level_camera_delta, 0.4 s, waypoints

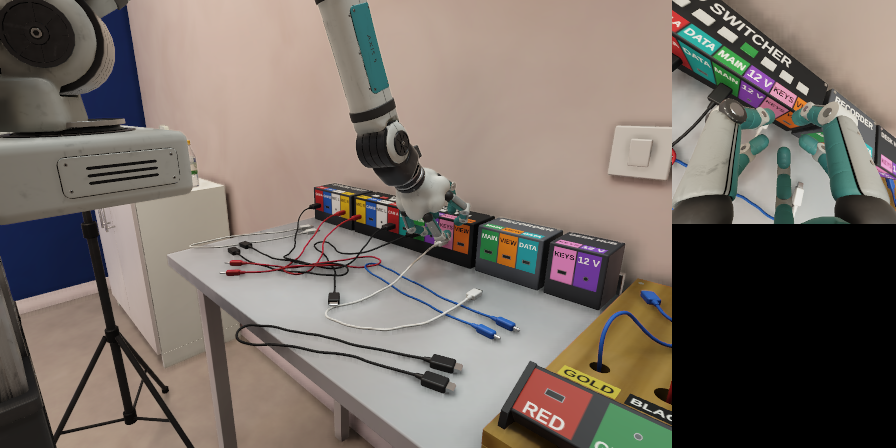R 214 244 792, 56 67 48, 45 24 -86, 42, tips 0 -31 145, 27 -9 145, 16 22 144, -17 23 144, -27 -8 144. Base. Camera 350, -1 29 96, 100 3 0

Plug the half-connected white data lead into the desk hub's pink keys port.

R494511377498503500509t500497502i504499502m503505503r497504503l495498503 B500500500
